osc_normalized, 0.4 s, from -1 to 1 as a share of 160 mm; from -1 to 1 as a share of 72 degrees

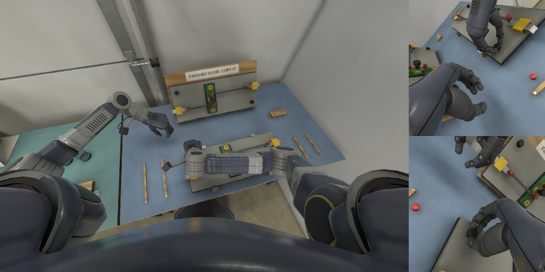R 354 66 63, 3 -2 -100, 97 26 2, 15, tips 15 30 124, 24 60 125, 6 60 126, -10 43 56, -22 42 51. L 443 200 107, 0 0 -100, 0 100 0, 22, tips 15 -29 125, 24 -65 125, 7 -65 125, -10 -40 66, -21 -39 59. Base. Head 0 60. Camera 100 1 692, 50 0 -87, 0 -100 0

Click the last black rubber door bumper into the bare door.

[-0.001, -0.002, -0.008, 0.000, 0.000, 0.000, 0.99, 0.000, 0.000, 0.000, 0.000, 0.000, 0.000, 0.000, 0.000, 0.000, 0.000, 0.000, 0.000, 0.000, 0.000, 0.000, 0.000, 0.000, 0.000, 0.000, 0.000, 0.000, 0.54, 0.000, 0.000, 0.000, 0.000, 0.000, 0.000, 0.000, 0.000, 0.000, 0.000, 0.000, 0.000, 0.000, 0.000, 0.000, 0.000, 0.000, 0.000, 0.000, 0.000]
